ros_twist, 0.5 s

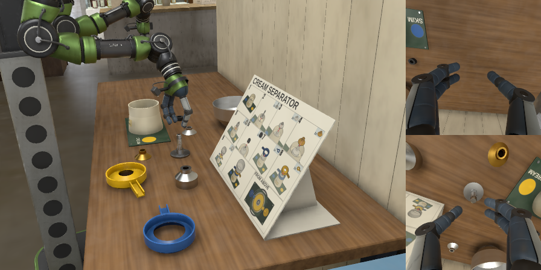R 297 -297 120, 0 0 -100, -30 95 0, 40, tips 0 -29 145, 12 28 147, -12 28 147. L 401 321 232, 0 0 -100, 19 98 0, 50, tips 0 34 145, 12 -32 147, -12 -32 147. Base. Camera -115 -1362 545, 39 84 -39, 90 -44 -4

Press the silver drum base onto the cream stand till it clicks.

right_twist: {linear: {x: 0.003, y: -0.002, z: -0.023}, angular: {x: 0.00, y: 0.00, z: 0.00}}
right_gripper: {position: 0.040}
right_thumb: {thumb_x: 0.000, thumb_y: 0.000, thumb_z: 0.000}
right_index: {index_x: 0.000, index_y: 0.000, index_z: 0.000}
right_middle: {middle_x: 0.000, middle_y: 0.000, middle_z: 0.000}
left_twist: {linear: {x: 0.000, y: 0.000, z: 0.000}, angular: {x: 0.00, y: 0.00, z: 0.00}}
left_gripper: {position: 0.050}
left_thumb: {thumb_x: 0.000, thumb_y: 0.000, thumb_z: 0.000}
left_index: {index_x: 0.000, index_y: 0.000, index_z: 0.000}
left_middle: {middle_x: 0.000, middle_y: 0.000, middle_z: 0.000}
cmd_vel: {linear: {x: 0.000, y: 0.000}, angular: {z: 0.000}}
